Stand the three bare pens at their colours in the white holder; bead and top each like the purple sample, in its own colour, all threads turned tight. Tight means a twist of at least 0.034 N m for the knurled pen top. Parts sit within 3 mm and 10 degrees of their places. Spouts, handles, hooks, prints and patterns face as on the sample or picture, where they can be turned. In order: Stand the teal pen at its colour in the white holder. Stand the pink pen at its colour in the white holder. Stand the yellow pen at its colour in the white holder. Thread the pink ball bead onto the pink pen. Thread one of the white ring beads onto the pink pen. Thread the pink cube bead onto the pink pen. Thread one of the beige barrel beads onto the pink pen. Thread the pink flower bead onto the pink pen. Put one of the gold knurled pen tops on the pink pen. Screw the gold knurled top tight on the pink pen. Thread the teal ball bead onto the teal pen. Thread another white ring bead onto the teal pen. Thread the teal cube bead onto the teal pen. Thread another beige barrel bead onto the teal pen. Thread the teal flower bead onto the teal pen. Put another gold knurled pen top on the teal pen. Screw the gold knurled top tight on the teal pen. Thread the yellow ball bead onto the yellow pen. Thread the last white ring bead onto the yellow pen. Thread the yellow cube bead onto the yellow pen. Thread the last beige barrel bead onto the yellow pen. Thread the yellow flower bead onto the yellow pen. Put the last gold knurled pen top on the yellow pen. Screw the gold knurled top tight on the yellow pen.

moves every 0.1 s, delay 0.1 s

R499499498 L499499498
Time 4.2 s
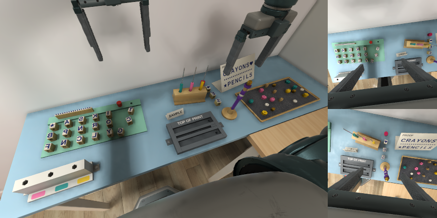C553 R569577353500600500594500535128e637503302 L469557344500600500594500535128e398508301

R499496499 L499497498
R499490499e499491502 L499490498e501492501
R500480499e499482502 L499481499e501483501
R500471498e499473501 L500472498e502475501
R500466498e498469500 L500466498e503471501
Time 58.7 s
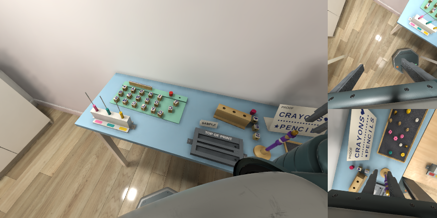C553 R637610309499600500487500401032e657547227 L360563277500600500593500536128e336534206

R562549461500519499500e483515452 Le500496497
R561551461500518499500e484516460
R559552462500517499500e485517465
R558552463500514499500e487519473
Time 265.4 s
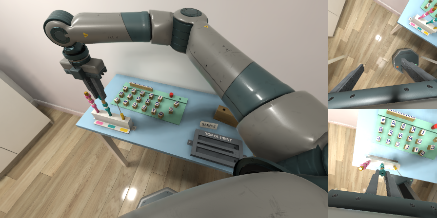C553 R433609346500600500598500478021e517546356 L361566277500600500593500535128e337535204

hold
hold
R501504499
R501508499
R500510500
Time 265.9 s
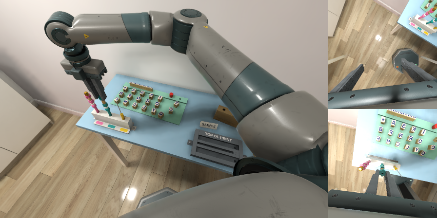C553 R433609346500600500598500478021e517546356 L361566277500600500593500535128e337535204

R501508500
R501504500
hold
hold
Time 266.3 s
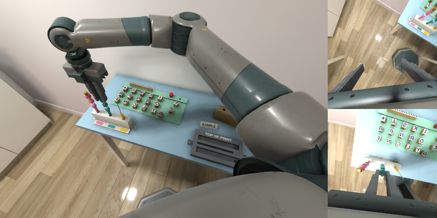C553 R432612346500600500598500478021e517548356 L361566277500600500593500535128e337535204

R501500499500500500511
hold
hold
hold
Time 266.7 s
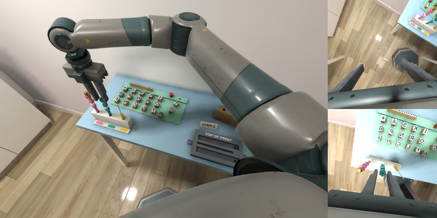C553 R432613346500600500598500478032e517548356 L361566277500600500593500535128e337535204

R502497499
R502488499
R504478499
R517467500
R534463500
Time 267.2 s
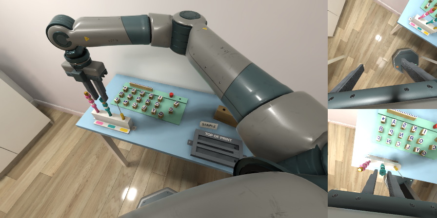C553 R433609346500600500598500478032e518545356 L361566277500600500593500535128e337535204

R557470499500502500500
R574480498500503500500
R585492495500505500500
R588496492500506500500
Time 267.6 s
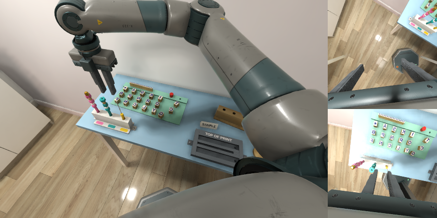C553 R450600346500600500597500476032e538541361 L361566277500600500593500535128e337535204

R588499490499506500500
R588500489499507499500
R588500489499507499500
R589500489499507499500e585502489
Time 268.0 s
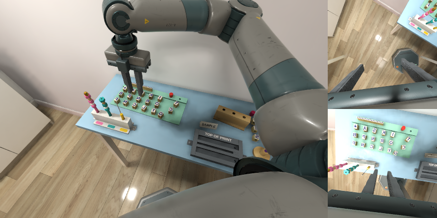C553 R475599344499600501596501471032e558542362 L360566277500600500594500535128e337535204

R590500489499507499500e585500482
R590500489499508499500
R589501489499508499500
R589500489499508499500
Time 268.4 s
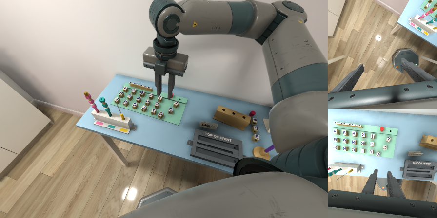C553 R507599341499600501592501462032e594543355 L360566277500600500593500535128e337535204

R589500489499507499500
R589500489500507499500e588505443
R589500488500507499500e585505434
R588500489500507499500e580505426
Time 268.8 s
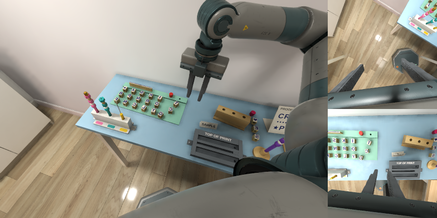C553 R535599338499600500589501454032e623545338 L360566277500600500594500535128e336535204

R588499489499508499500
R588499489499508499493
R588499489499508499500
R588500489500507499500
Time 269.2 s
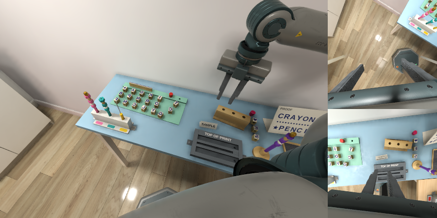C553 R564599335499600500585501447025e647548309 L360566277500600500594500535128e336535204

R587500489500507499500
R587499489500507499500e531507408
R587499489500507499500e522507414
R587500489500507499500e515506419
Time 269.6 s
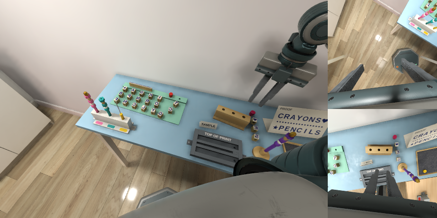C553 R592599332499600500580500440025e659550278 L360566277500600500593500535128e336535204

R587500488500507499500e508497423
R586501485500508499500e503483428
R586503481501508499500
R584507476501508498500
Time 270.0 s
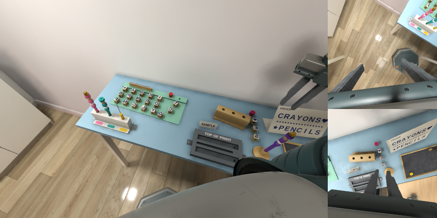C553 R620600328499600499575501434025e661547253 L360566277500600500594500535128e336535204

R582514473501507498500
R581520472500507499500e493500452
R578528472500507499500e493507461
R576534473500507499500
